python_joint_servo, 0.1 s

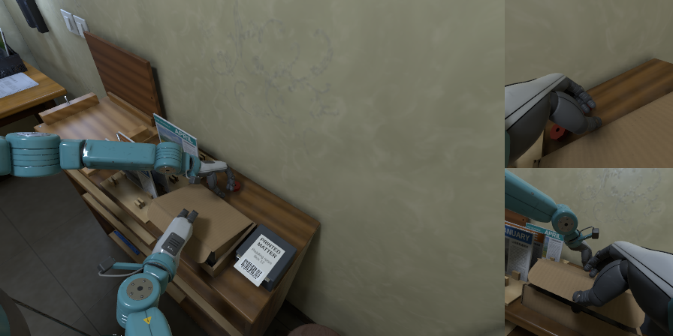R joints 56 40 -88 115 -17 -43 111, 481 -19 117, 32 57 -76, 88 11 46, 43, tips 15 17 125, 21 76 125, 4 73 125. L joints 65 6 -69 44 38 -36 61, 681 32 50, 11 -40 -91, -99 -12 -7, 20, tips 15 -29 124, 21 -64 126, 4 -64 126. Torso joints 361. Base. Camera 350 -372 700, 51 47 -72, 72 -70 6
right.servo_j([0.981, 0.701, -1.533, 2.000, -0.295, -0.757, 1.935])
right.gripper.move(0.043)
right.move_thumb(0.015, 0.017, 0.125)
right.move_index(0.021, 0.076, 0.125)
right.move_middle(0.004, 0.073, 0.125)
left.servo_j([1.134, 0.107, -1.199, 0.764, 0.658, -0.624, 1.058])
left.gripper.move(0.020)
left.move_thumb(0.015, -0.029, 0.124)
left.move_index(0.021, -0.064, 0.126)
left.move_middle(0.004, -0.064, 0.126)
torso.move(0.361)
base.move(0.000, 0.000, 0.000)

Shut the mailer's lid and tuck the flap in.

right.servo_j([0.920, 0.668, -1.487, 1.903, -0.440, -0.687, 1.984])
right.gripper.move(0.041)
right.move_thumb(0.015, 0.018, 0.125)
right.move_middle(0.004, 0.072, 0.124)
left.servo_j([1.126, 0.119, -1.200, 0.794, 0.642, -0.635, 1.077])
left.move_thumb(0.016, -0.030, 0.124)
left.move_index(0.021, -0.065, 0.125)
left.move_middle(0.004, -0.064, 0.125)
